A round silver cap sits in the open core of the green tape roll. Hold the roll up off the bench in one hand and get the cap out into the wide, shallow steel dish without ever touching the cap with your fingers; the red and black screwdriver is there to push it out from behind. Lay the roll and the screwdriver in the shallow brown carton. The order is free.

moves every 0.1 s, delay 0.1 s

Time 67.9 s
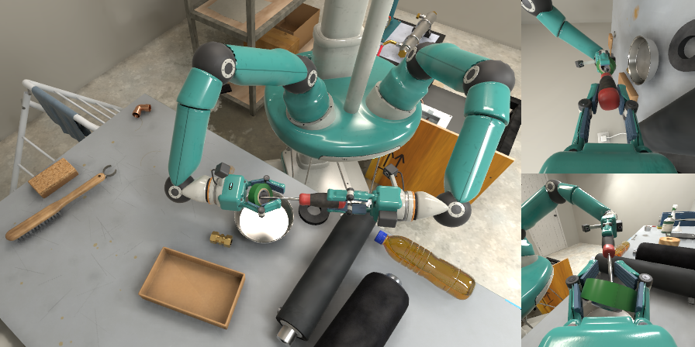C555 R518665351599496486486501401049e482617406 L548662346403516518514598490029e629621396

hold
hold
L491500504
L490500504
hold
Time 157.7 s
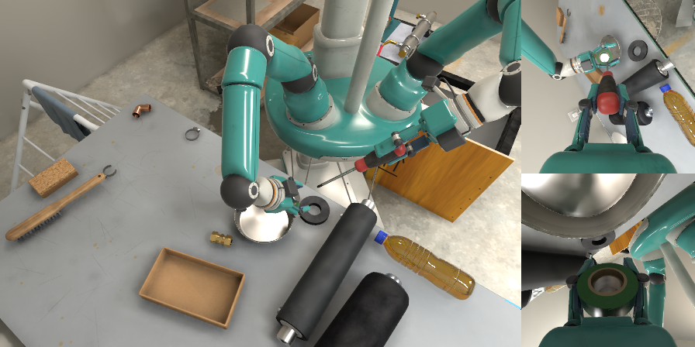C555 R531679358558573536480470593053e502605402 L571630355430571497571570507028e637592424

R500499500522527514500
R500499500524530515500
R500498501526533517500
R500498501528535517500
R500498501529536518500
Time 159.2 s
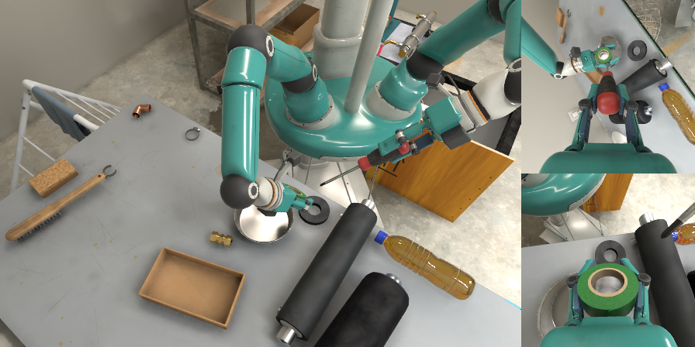C555 R531679358558573536564486425051e502605402 L571630355430572497571570507028e638592424

R500499500515519508500 L499499500
R499500500509513502500 L495502501500499501500
R498500500503508495500 L490506502500497502500
R498501500500507489500 L486510504501496503500
R497502499500508487500 L483513506501495504500
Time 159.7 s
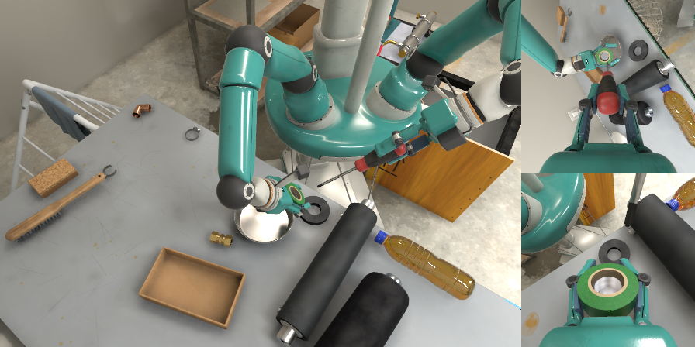C555 R531679358563569535539510409051e501605402 L569631356429571496570571508028e637591425

R497502498500509486500 L483516507500495504500
R496502498500509485500 L484517508500494504500
R496501499500509485500 L486518509500494504500
R497502499500509486500 L487518509500495504500
R498501499500508488500 L491516509500496503500
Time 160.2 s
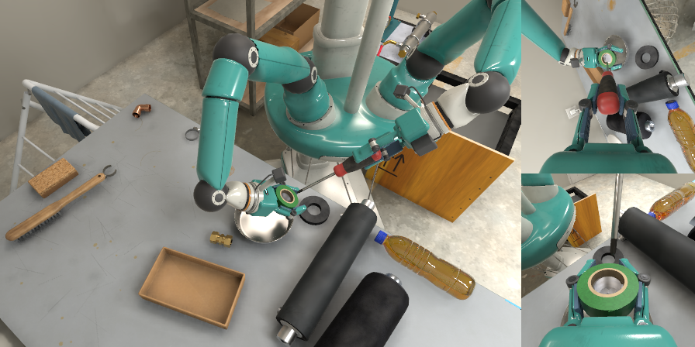C555 R529681357583550523526501403051e494610402 L561640359425566489564575516028e637589428

R498501499500506491500 L494513507500496503500
R499500500500503495500 L497507505
hold
hold
hold
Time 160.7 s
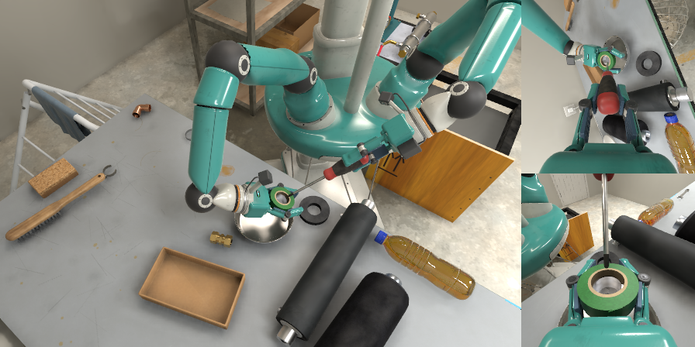C555 R529682356591538515517498401051e490614401 L558647362423563485560578519028e637589429

hold
L495501498
L491504496
L488507496
L487508497
L487508498499499501500
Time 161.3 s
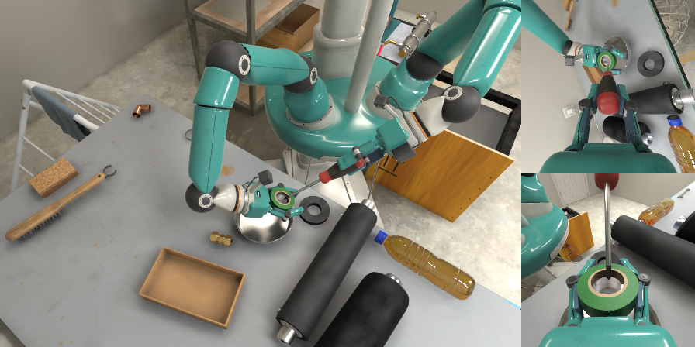C555 R529682357591538515517498402051e490613402 L554649360423563486560578519028e635590427

L489507499
L491506499
L493504499
L493504499
L492505499
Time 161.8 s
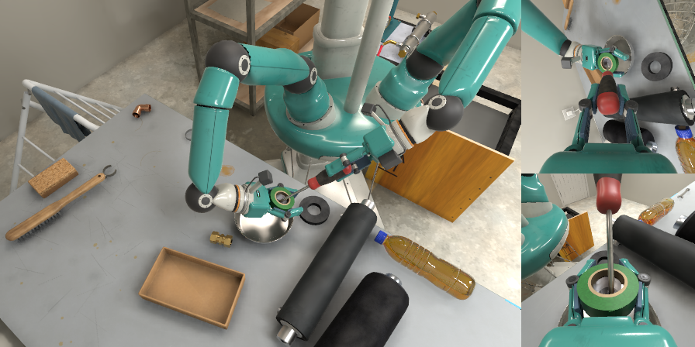C555 R528682356591538515517498401051e490614401 L549653359423562485559578519028e632591424

L491506500
L491507500
L490508500
L489509499
L489509500
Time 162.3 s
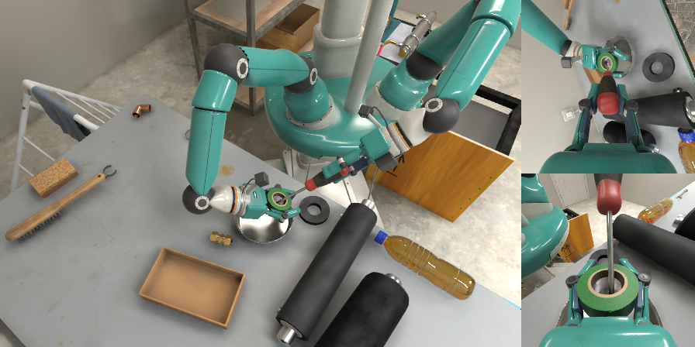C555 R527682356592537515517499401051e489615401 L547654359423562485559579519028e630592423

L489509500
L488510501
hold
L489510502
hold
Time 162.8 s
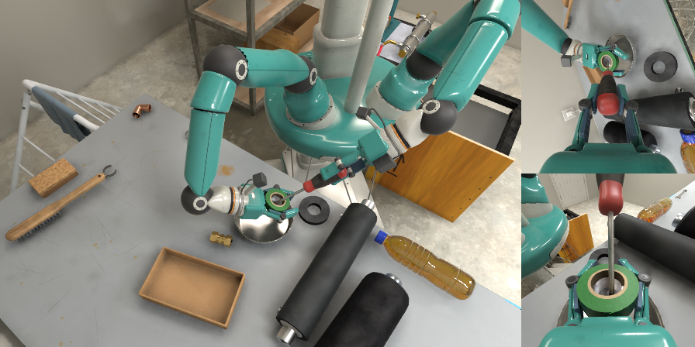C555 R526683356592536515516499401050e489616401 L547654358423562484559579519028e630592423

hold
hold
hold
hold
hold
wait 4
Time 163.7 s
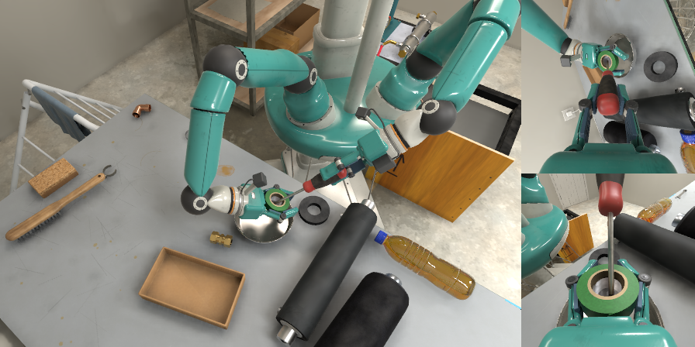C555 R526683356592536515516499401050e489616401 L546654358423562484559579519028e630592423

hold
hold
hold
hold
hold
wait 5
